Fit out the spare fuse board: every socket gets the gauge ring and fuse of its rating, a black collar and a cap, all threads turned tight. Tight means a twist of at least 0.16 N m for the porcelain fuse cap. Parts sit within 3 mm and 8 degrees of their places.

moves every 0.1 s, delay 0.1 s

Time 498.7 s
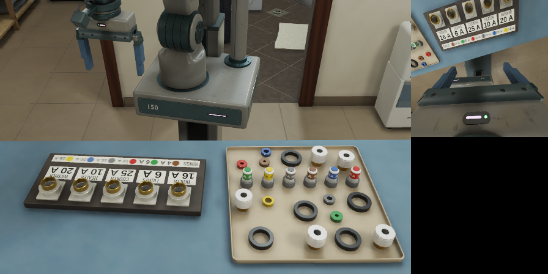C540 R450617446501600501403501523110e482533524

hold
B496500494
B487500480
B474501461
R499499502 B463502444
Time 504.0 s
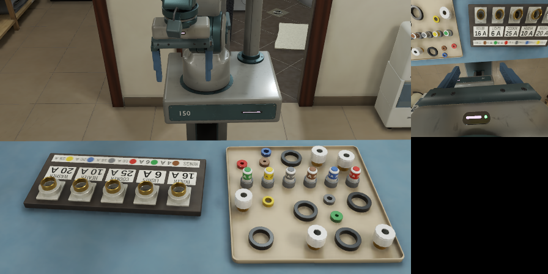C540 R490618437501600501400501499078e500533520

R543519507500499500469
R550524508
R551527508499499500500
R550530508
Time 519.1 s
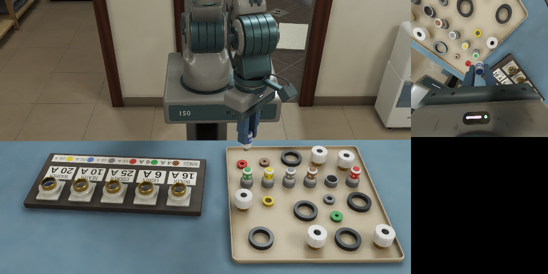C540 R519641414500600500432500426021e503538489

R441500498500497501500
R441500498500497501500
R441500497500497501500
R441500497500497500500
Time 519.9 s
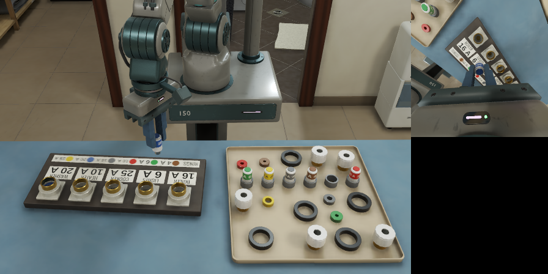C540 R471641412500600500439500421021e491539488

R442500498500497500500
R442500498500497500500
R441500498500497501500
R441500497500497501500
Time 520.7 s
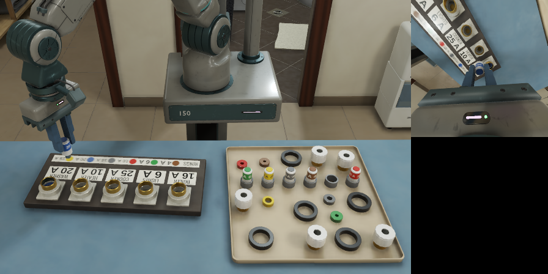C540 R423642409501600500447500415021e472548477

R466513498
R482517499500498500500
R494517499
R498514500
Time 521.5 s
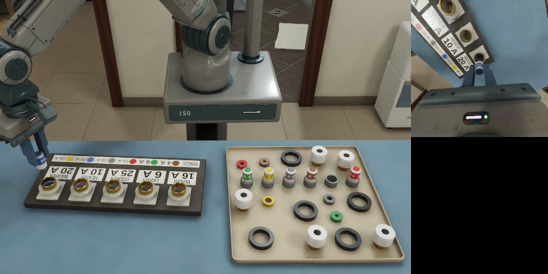C540 R411650409500600500450500413021e462555471

R500507500
R500515500
R501522500
R501523500
R501520500
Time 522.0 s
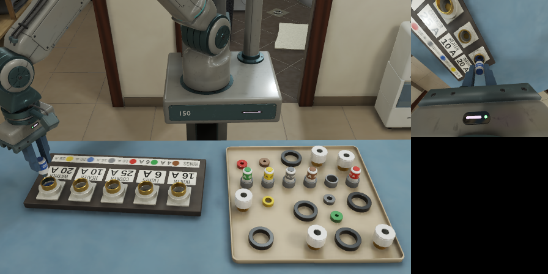C540 R411655409500600500450500413021e461557470

R500516500
R500513500
R500511500
R500506500
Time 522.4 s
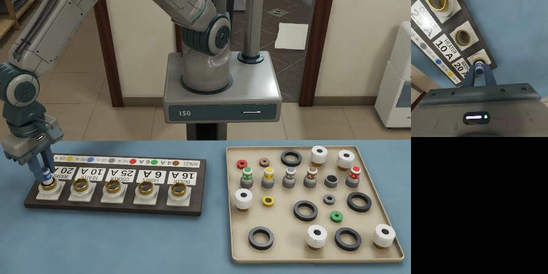C540 R411663409500600500450500413021e459559468

hold
hold
R500502501
R500504501500500500511
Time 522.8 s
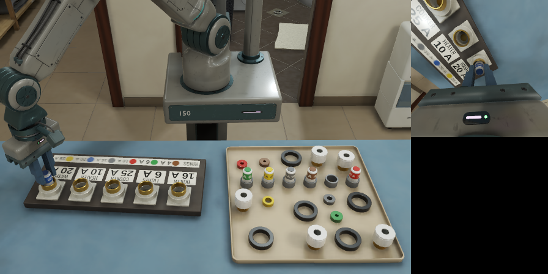C540 R411664409500600500450500413021e459560468

hold
hold
R500500500
R500499500
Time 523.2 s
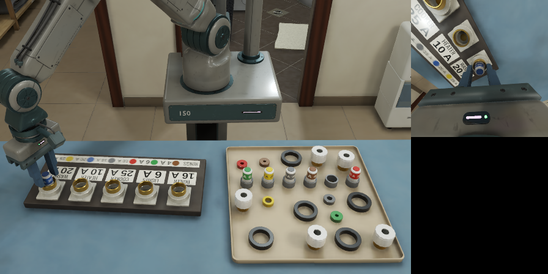C540 R411665409500600500450500413032e459560468

R500491500
R502482500500500500532
R511476497500499500500
R523476493500497500500
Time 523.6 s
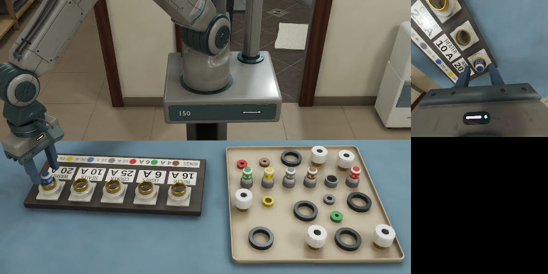C540 R412661409500600500450500413058e460559469

R539482488500495500500
R550489486500493500500
R556495484500493500500
R557498484500493500500
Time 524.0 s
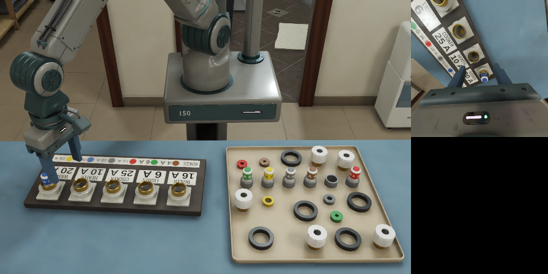C540 R428654404500600500457500410064e467553471

R556500484500493500500
R556500484500493500500
R557500484500493500500
R557500484500493500500
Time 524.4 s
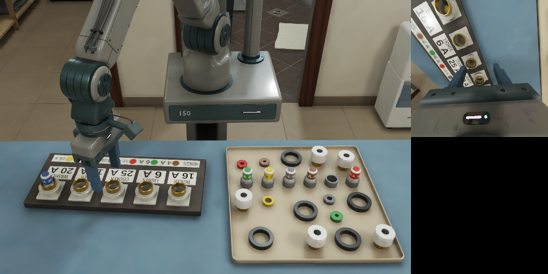C540 R451654398500600500466500406064e477550470

R557500484500493500500
R556500484500493499500
R556500484500493499500
R556500484500493500500
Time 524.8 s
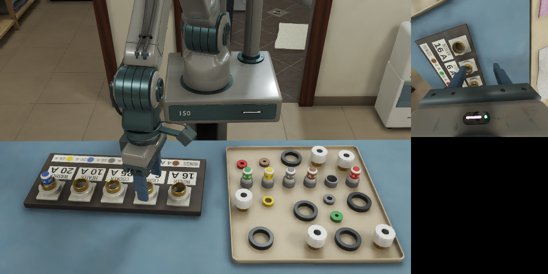C540 R474654392500600500475500403064e485550468

R557500484500493500500
R557500484500493500500
R556500484500493500500
R556500483500493500500
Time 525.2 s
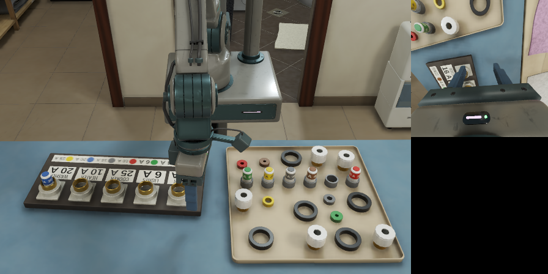C540 R497654386500600500485500401064e493552463

R557503484500493499500
R555507484500494499500
R547514487499495500500
R537520490499496500500
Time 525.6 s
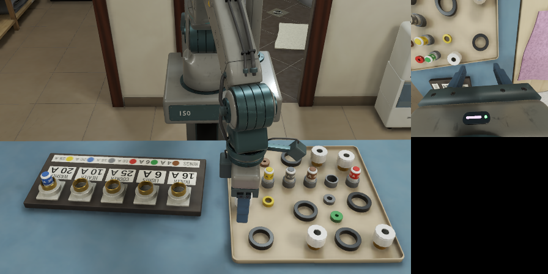C540 R520656379500600500494500400064e501556457

R521521494
R507517497
R500510499
R499503500500499500500
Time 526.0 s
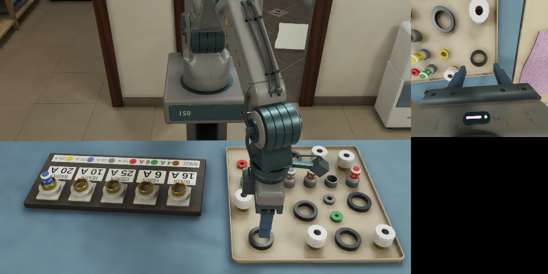C540 R528664377500600500497500400064e506561452

hold
hold
R501508501
R502518501
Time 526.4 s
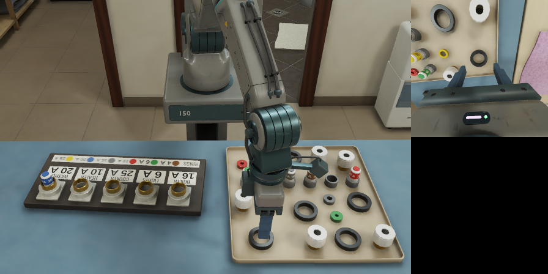C540 R527664377500600500497500400064e506562451

R502528501
R501531500
R500526501
R500518500
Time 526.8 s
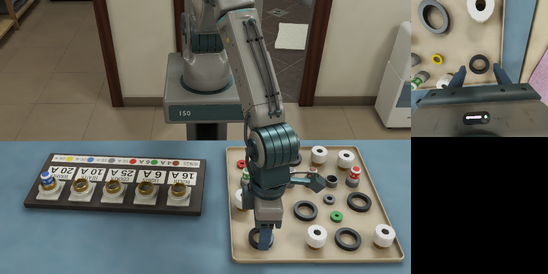C540 R528675377500600500497500400064e507565448

R500508500
R500503500
hold
R500499500500500500460
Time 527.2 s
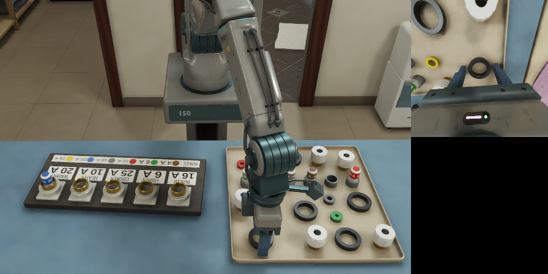C540 R528678378500600500497500400064e507568446

R500500500500500500460
R500500500500500500460
R500500500500500500490
R500500500500500500490
R500500500500500500490
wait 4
R500491500
R499480501
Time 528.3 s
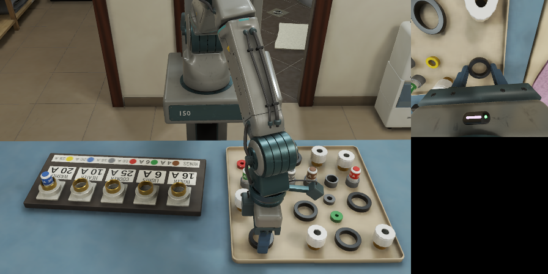C540 R528678378500600500497500400051e507568446

R498465501
R494456502500499500500
R486451504500498500500
R475453507500497500500
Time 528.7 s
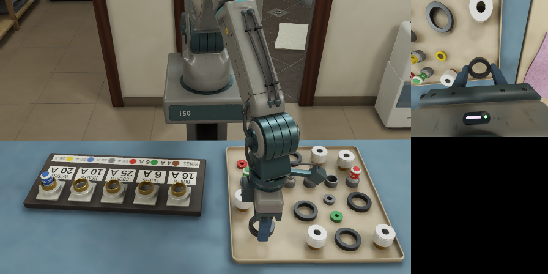C540 R527666378500600500498500400051e506562451

R463462510500497500500
R454474513501497500500
R449486515501497500500
R447494515501497500500
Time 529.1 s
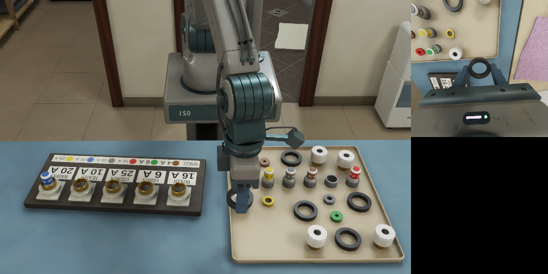C540 R514650381500600500502500400051e499553460

R446499515500497500500
R445500515500497500500
R444500516500497500500
R445500515500497501500
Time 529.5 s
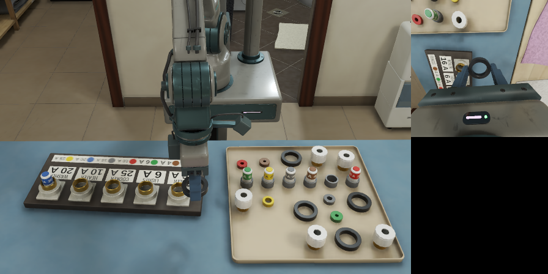C540 R492649387501600500507500400051e490550466

R445500515500497501500
R446500515501496501500
R445500516501497500500e483500507
R445500515500497500500
